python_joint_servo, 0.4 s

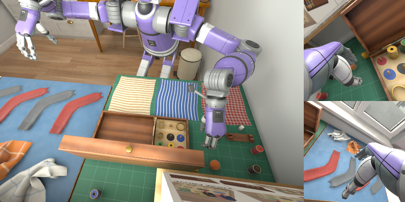R joints 129 69 -54 114 -99 98 -139, 497 -295 1038, 0 0 -100, 100 0 0, 96, tips 15 -12 123, 21 106 124, 4 106 125, -13 107 122. L joints 90 77 -46 108 55 -75 50, 554 414 865, 4 2 -100, -93 -37 -5, 46, tips 15 -16 124, 24 -77 125, 6 -77 125, -10 -40 66. Torso joints 273. Base. Camera 817 304 1379, -55 -21 -81, -36 93 0
right.servo_j([2.249, 1.204, -0.949, 1.991, -1.732, 1.706, -2.430])
right.gripper.move(0.096)
right.move_thumb(0.015, -0.012, 0.123)
right.move_index(0.021, 0.106, 0.124)
right.move_middle(0.004, 0.106, 0.125)
right.move_ring(-0.013, 0.107, 0.122)
left.servo_j([1.571, 1.340, -0.801, 1.884, 0.960, -1.303, 0.879])
left.gripper.move(0.046)
left.move_thumb(0.015, -0.016, 0.124)
left.move_index(0.024, -0.077, 0.125)
left.move_middle(0.006, -0.077, 0.125)
left.move_ring(-0.010, -0.040, 0.066)
torso.move(0.273)
base.move(0.000, 0.000, 0.000)

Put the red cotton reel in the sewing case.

right.servo_j([2.249, 1.203, -0.949, 1.990, -1.733, 1.706, -2.430])
left.servo_j([1.481, 1.513, -0.783, 1.791, 1.028, -1.160, 0.865])
left.move_index(0.024, -0.078, 0.125)
left.move_middle(0.006, -0.078, 0.125)
